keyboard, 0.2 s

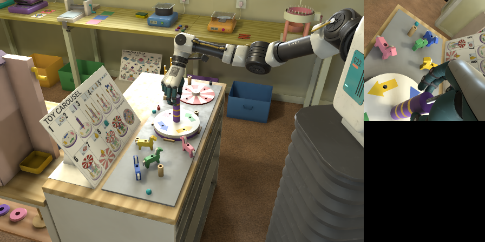R -24 701 1136, 0 100 0, -44 0 -90, 37, tips 15 20 124, 23 72 126, 7 72 125, -10 40 66, -21 39 59. Base. Camera 1652, 0 58 81, 100 0 0

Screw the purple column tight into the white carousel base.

> d1 r1 w2 q5 x3
